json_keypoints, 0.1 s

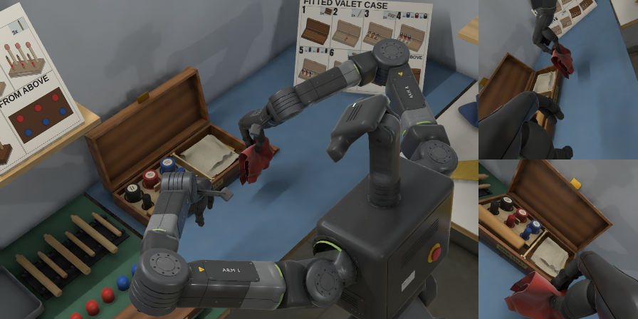R 512 -114 164, 0 -1 -100, 100 4 0, 0, tips 12 34 125, 25 47 124, 7 49 126, -10 43 56, -22 42 51. L 431 158 182, 0 0 -100, -53 85 0, 43, tips 15 -18 124, 24 -76 125, 6 -76 125, -10 -40 66, -21 -40 59. Base. Camera -484 926 1496, 51 -51 -69, -73 -68 -5
{"right": {"points": [511.7, -113.2, 283.9, 502.0, -114.6, 163.8, 522.0, -113.7, 163.9], "thumb": [12.5, 34.4, 124.6], "index": [25.2, 46.5, 124.5], "middle": [6.6, 49.3, 126.0], "ring": [-10.0, 43.2, 56.0], "little": [-21.9, 41.7, 51.0]}, "left": {"points": [431.3, 157.8, 302.1, 414.5, 184.6, 182.2, 447.7, 131.2, 182.1], "thumb": [15.1, -17.7, 124.2], "index": [23.9, -75.5, 125.3], "middle": [6.0, -75.7, 124.9], "ring": [-9.8, -40.0, 66.0], "little": [-21.2, -39.5, 59.0]}, "base": [0.0, 0.0, 0.000]}

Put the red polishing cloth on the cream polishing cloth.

{"right": {"points": [514.4, -108.8, 284.8, 504.6, -109.8, 164.8, 524.6, -109.7, 164.8], "thumb": [18.1, 65.8, 111.0], "index": [18.7, 34.2, 118.4], "middle": [4.5, 34.7, 117.5], "ring": [-10.2, 42.8, 55.5], "little": [-21.5, 41.7, 51.1]}, "left": {"points": [431.2, 157.6, 302.2, 414.3, 184.6, 182.3, 447.8, 130.8, 182.2], "thumb": [14.8, -17.6, 123.7], "index": [23.1, -75.9, 124.7], "middle": [6.1, -76.2, 124.8], "ring": [-9.8, -40.0, 65.5], "little": [-21.0, -39.6, 59.0]}, "base": [-0.1, 0.0, 0.000]}
